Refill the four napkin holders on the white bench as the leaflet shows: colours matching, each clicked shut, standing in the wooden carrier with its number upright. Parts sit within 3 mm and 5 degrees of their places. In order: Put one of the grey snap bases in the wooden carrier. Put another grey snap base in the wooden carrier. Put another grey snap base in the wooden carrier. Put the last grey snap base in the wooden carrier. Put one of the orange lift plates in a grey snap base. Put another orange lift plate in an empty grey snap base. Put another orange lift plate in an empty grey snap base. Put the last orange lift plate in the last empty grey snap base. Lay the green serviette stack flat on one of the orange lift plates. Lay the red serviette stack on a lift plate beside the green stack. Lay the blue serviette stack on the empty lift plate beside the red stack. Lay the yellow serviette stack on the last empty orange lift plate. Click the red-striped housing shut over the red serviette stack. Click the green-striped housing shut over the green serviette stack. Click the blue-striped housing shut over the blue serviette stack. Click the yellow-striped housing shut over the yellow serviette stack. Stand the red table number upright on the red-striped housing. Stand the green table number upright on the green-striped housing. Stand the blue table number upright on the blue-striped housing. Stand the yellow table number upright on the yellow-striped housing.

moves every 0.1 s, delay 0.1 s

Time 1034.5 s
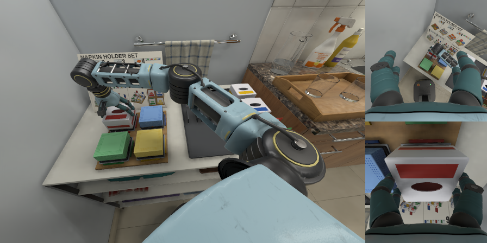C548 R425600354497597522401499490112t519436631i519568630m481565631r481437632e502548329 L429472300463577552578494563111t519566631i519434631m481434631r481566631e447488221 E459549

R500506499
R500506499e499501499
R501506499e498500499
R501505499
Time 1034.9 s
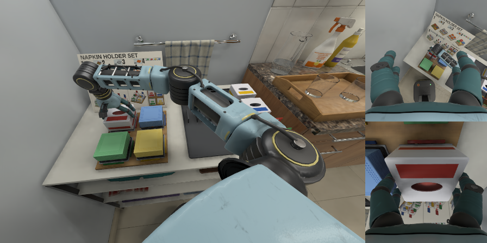C549 R425603354497597522401499490112t519436631i519568630m481565631r481437632e502549329 L429472300463577553578494563111t519566631i519434631m481434631r481566631e447487220 E459549

hold
hold
hold
hold
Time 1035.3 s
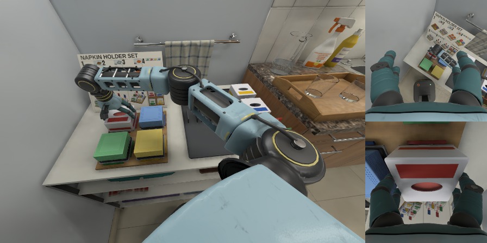C548 R425604354497597522401500490112t519436631i519568630m481565631r481437632e502549329 L429472300463577552578494563111t519566631i519434631m481434631r481566631e447487221 E459549

hold
R500502499
R500504499
R501506499
R501507499
R501509499
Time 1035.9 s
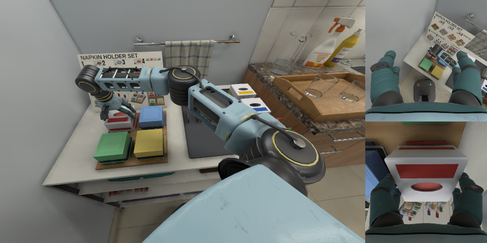C548 R424605354497597522401499490112t519436631i519568630m481566631r481437632e502549329 L429472300463577553578494563111t519566631i519434631m481434631r481566631e447488221 E459549

R501512499
R501514500
R500515500i500451504m500452503r500546502
hold
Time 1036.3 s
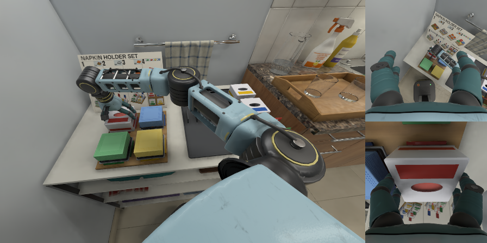C548 R424606355497597523401499490112t518436631i519568630m481566631r481437632e501550330 L429472300463577553578494563111t519566631i519434631m481434631r481566631e446488222 E459549

R500501501
R500500500
R500501500
hold
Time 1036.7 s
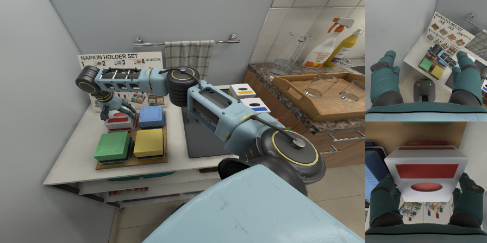C548 R424605355498597522401500490112t519436631i519568630m481565631r481437632e501550329 L429472300463577552578494563111t519566631i519434631m481434631r481566631e446488222 E459549

hold
hold
Rt500526505i500458506m500460505r500540504
R501501499t500511503i500483505m500484504r500516504
R501500499t500499500i500501500m500501500r500499500
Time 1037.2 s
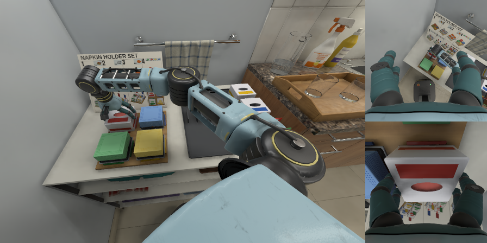C548 R424605354497597522401500490112t519436631i519568630m481566631r481437632e501550329 L429472300463577552578494563111t519566631i519434631m481434631r481566631e447488221 E459549

R501497499t500497500i500503499m500503499r500497499
R503487500t500496499i500504498m500504498r500496498
R509475500t500498499i500501499m500501499r500498499
R526468502t500494496i500505497m500506496r500493496
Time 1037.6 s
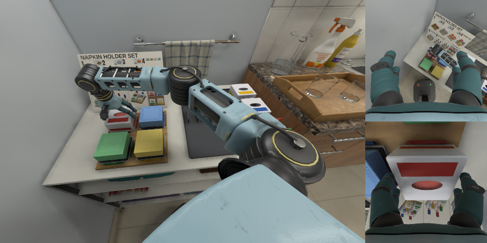C549 R426602354497597522401499490112t519431630i519572628m481569629r481433630e503548330 L429472300463577552578494563111t519566631i519434631m481434631r481566631e447487221 E459549

R543467505t500493495i500505496m500507496r500492495
R557471509i500504497e554487525
R564476513t500497498m500503498r500495497e560489522 Le499500501
R567482516e561492517
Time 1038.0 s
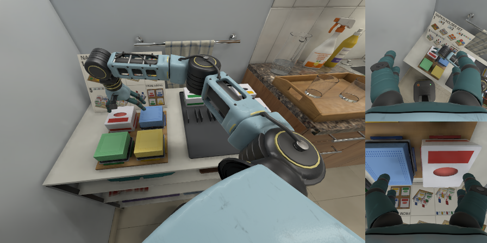C548 R440592356496597523401499490112t519425625i519576625m481575626r481426626e515545336 L429472300463577553578494563111t519566631i519434631m481434631r481566631e447488220 E459549

R566486518
R566488521
R565490524
R564492527
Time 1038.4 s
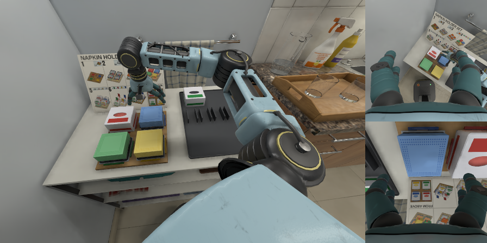C548 R465587364496597523401498490112t519424625i519576625m481576625r481424625e542543341 L429472300464577552578494563111t519566631i519434631m481434631r481566631e446487220 E459549

R563494530
R561496533
R559498536e540503491
R557500539e535502490
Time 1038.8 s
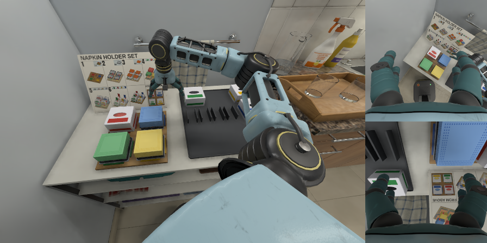C549 R484586374496597522401498490112t519424625i519576625m481576625r481424625e556545339 L429472300463577552578494563111t519566631i519434631m481434631r481566631e446487220 E459549

R555501541
R553504543
R551507545
R548513546
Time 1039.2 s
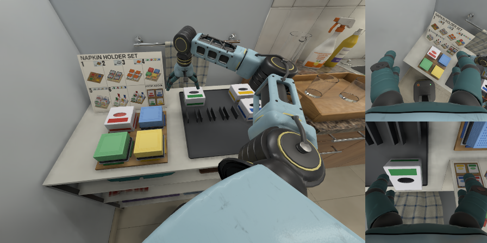C548 R503587389496598522401499490112t519424625i519576625m481576625r481424625e567546336 L429472300463577552578494563111t519566631i519434631m481434631r481566631e446487220 E459549

R544519545501500499500
R532526534
R520530521
R509524509
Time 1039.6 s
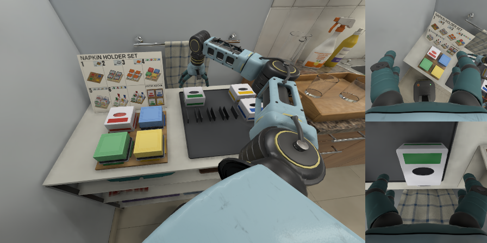C549 R517595404497598521401499489112t519424625i519576625m481576625r481424625e570549335 L429472300463577552578494563111t519566631i519434631m481434631r481566631e446487220 E459549

R503514503
hold
R500501499
hold
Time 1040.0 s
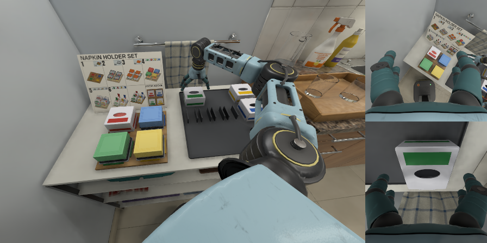C549 R518599405497597522401500490112t519424625i519576625m481576625r481424625e570550335 L429472300463577552578494563111t519566631i519434631m481434631r481566631e446487220 E459549

hold
hold
R498509497
R497519497500500499500
R497526497
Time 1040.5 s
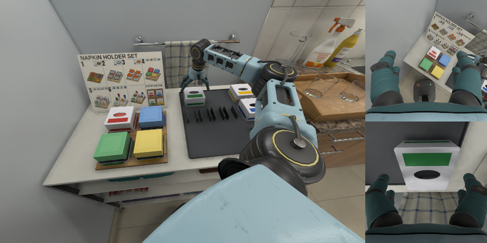C548 R518602405498597522401500490112t519424625i519576625m481576625r481424625e570550335 L429472300463577552578494563111t519566631i519434631m481434631r481566631e446487220 E459549

R499524498
R500517498
R500509498
R500504498e500499501
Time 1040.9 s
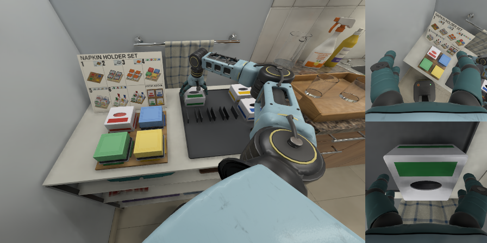C549 R517609405498597522401501490112t519424625i519576625m481576625r481424625e569552335 L429472300463577552578494563111t519566631i519434631m481434631r481566631e446487220 E459549

Re499498501
hold
hold
hold
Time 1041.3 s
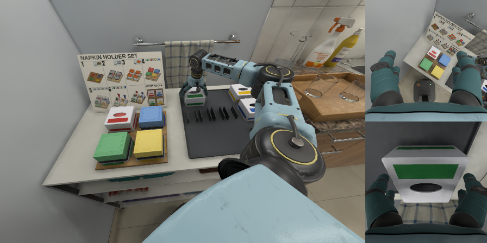C549 R517610405498597522401500490112t519424625i519576625m481576625r481424625e569552335 L429472300463577552578494563111t519566631i519434631m481434631r481566631e446487220 E459549

R500499499t500505503i500495503m500495503r500505503
Rt500511506i500489506m500489506r500511506
R500500499m500489506r500511506
Rt500510504i500490504m500490504r500511504
Rt500502501i500496502m500496502r500504502
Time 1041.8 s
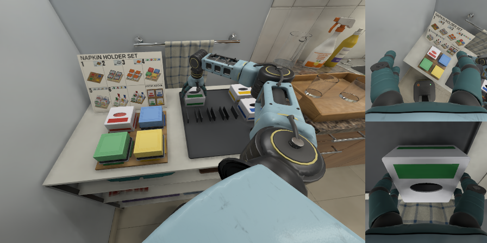C548 R517610405498597522401500490112t519432630i519569629m481567630r481434630e569552335 L429472300463577552578494563111t519566631i519434631m481434631r481566631e446487220 E459549

Rt500502501i500494502m500495501r500504501
Rt500503501i500493503m500494502r500505502
R500498498
R500490498t500505502r500506502
R499480495t500505502i500492503m500493503r500508503
R493467484t500506502i500490503m500491503r500509503
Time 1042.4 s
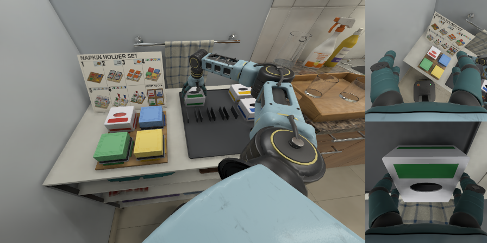C549 R517608404498598522401500490112t519432629i519568629m481566630r481434630e570551335 L429472300463577552578494563111t519566631i519434631m481434631r481566631e446487220 E459549

R486460470t500507502i500489503m500489503r500511503
R478460457t500508503i500488504m500488504r500512504
R473465449500500500500t500509503i500487504m500487504r500514504
R469471445t500510503i500485505m500485504r500515504
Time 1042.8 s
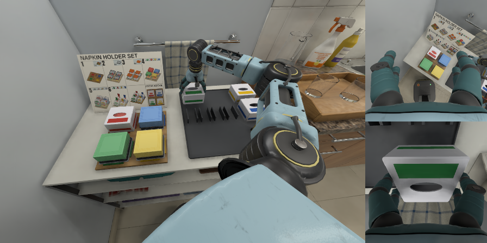C549 R512596394498597523401500490112t519433630i519568629m481566630r481434631e573549333 L429472300463577552578494563111t519566631i519434631m481434631r481566631e446487220 E459549

R467476444t500510503i500483505m500483504r500516504e496491501
R464479444t500511503i500481505m500482504r500518504
R462481444t500512504i500480506m500480505r500519505
R460484445t500513504i500478506m500479505r500521505
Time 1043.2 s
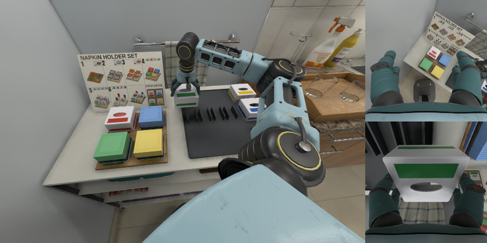C549 R500587376498597523401501490112t519434630i519567629m481566630r481435631e570546334 L429472300463577552578494563111t519566631i519434631m481434631r481566631e446487221 E459549

R458485445t500514504i500477506m500477505r500523505
R456487447t500515504i500476506m500476505r500524505
R454488447t500516504i500474506m500474505r500526505
R452490449t500517504i500472506m500472505r500528505e455486509
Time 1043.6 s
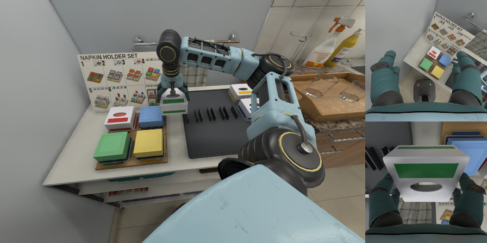C549 R486582358498597523401501490112t519434630i519567630m481565630r481435631e559543338 L429472300463577552578494563111t519566631i519434631m481434631r481566631e446487221 E459549

R451492450t500518505i500471506m500470506r500529505
R449493453t500519505i500469506m500469505r500531505
R448494454i500467506m500467505r500532505
R446495455t500521505i500466506m500466505r500534505
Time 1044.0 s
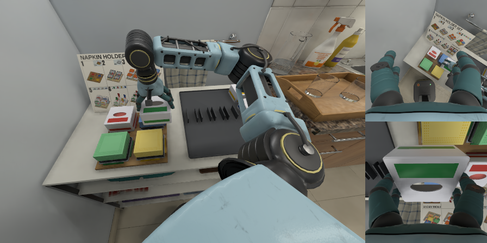C548 R469580342499597523401501490112t519434630i519567630m481565631r481436631e541538340 L429472300463577552578494563111t519566631i519434631m481434631r481566631e447488221 E459549

R445497456t500522505i500464506m500464505r500535505
R443500458t500523505i500463505m500462504r500537504e438493486
R442503461t500524505i500461505m500461504r500538504e439494481
R442507463t500525505i500460505m500459504r500540504e441498477
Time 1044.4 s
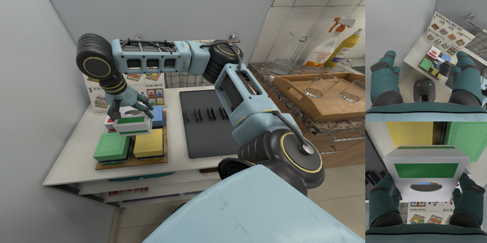C548 R449579327499597522401501490112t519434630i519567630m481565631r481436631e519536336 L429472300463577552578494563111t519566631i519434631m481434631r481566631e447487221 E459549

R444512466t500526505i500459505m500458504r500542504e445502474
R454518473
R467523481
R482520490t500525505i500460505m500459504r500541504
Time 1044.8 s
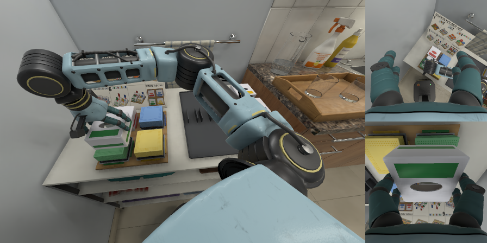C548 R433583318499597522401502490112t519435630i519566630m481565631r481436631e505537330 L429472300463577552578494563111t519566631i519434631m481434631r481566631e447488221 E459549

R493514495
R499508498
R501505499i500461505m500460504r500540504
hold
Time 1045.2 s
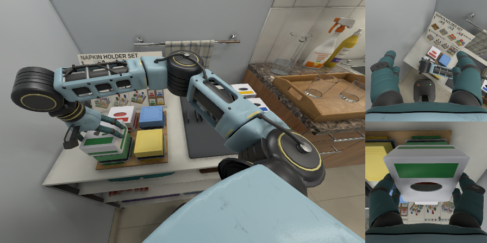C548 R428589315498597522401501490112t519435630i519566630m481565631r481436631e501540328 L429472300463577552578494563111t519566631i519434631m481434631r481566631e447487221 E459549

hold
hold
hold
R501500499500499501500
R501501499
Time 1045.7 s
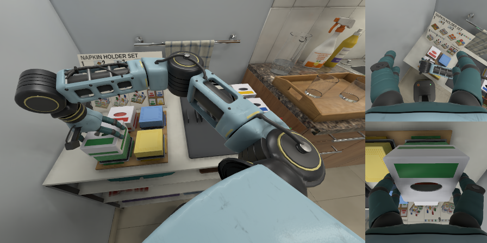C548 R428590315498597522401500490112t519435630i519567630m481565631r481436631e501540328 L429472300463577552578494563111t519566631i519434631m481434631r481566631e447487221 E459549

R501503499
R501505499t500524505i500462505r500539504
R501506499
R501506500
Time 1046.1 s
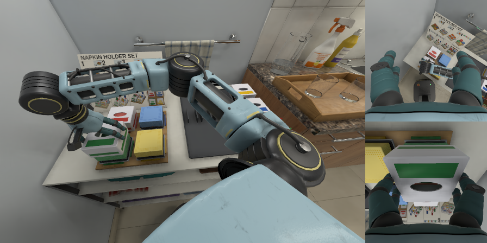C548 R428591315497597522401500489112t519435630i519567630m481565631r481436631e502540328 L429472300463577552578494563111t519566631i519434631m481434631r481566631e447487221 E459549

R501506500
R501506499
R501506499
R501506499
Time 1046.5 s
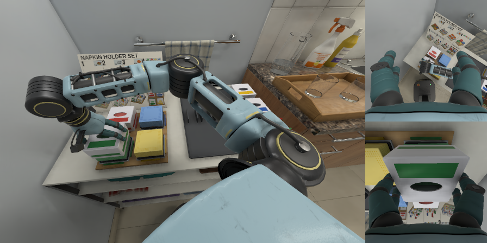C548 R428594315497597522401500489112t519435630i519567630m481565631r481436631e502542329 L429472300463577552578494563111t519566631i519434631m481434631r481566631e447487221 E459549

R500506500
R500506499
R500506499
R501506499
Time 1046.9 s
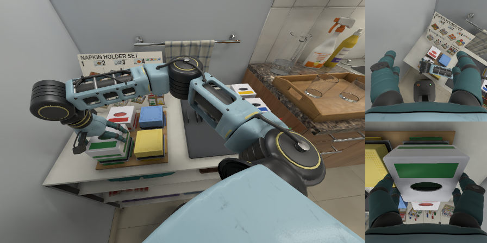C548 R428596316497597522401500489112t519435630i519567630m481565631r481436631e502543329 L429472300463577552578494563111t519566631i519434631m481434631r481566631e447487221 E459549

R501506499
R501506500
R501507500
R501507500
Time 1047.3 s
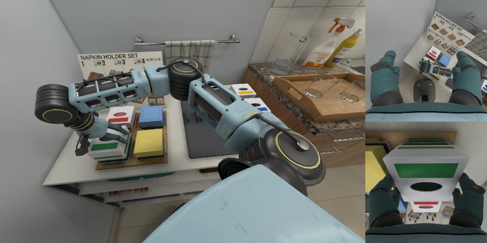C548 R428599316497597522401500489112t519435630i519567630m481565631r481436631e502544329 L429472300463577552578494563111t519566631i519434631m481434631r481566631e447488221 E459549

R500506499
R500506499
R500506499
R501506499
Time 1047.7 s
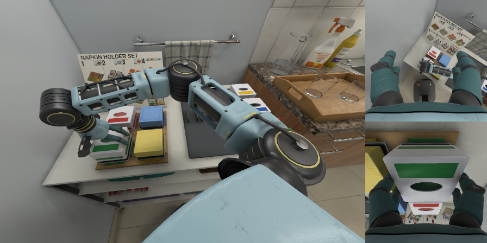C548 R428601316497597522401500489112t519435630i519567630m481565631r481436631e502546329 L429472300463577552578494563111t519566631i519434631m481434631r481566631e447487221 E459549

R501506499
R501506499
R501506499
R501505499
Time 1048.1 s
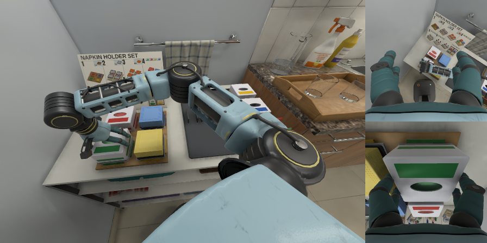C548 R428604316497597522401500489112t519435630i519567630m481565631r481436631e502547329 L429472300463577552578494563111t519566631i519434631m481434631r481566631e447487221 E459549

hold
hold
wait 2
R500501499
R500503499
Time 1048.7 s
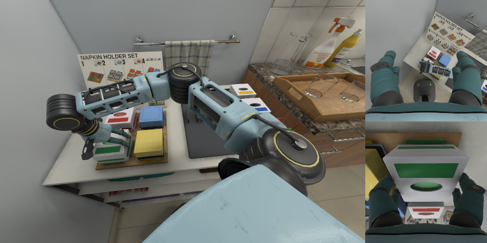C548 R428605316497597522401500489112t519435630i519567630m481565631r481436631e502547329 L429472300463577552578494563111t519566631i519434631m481434631r481566631e447487221 E459549

R500505499i500463505r500540504
R501506500
R501508500
R501510500e500501500
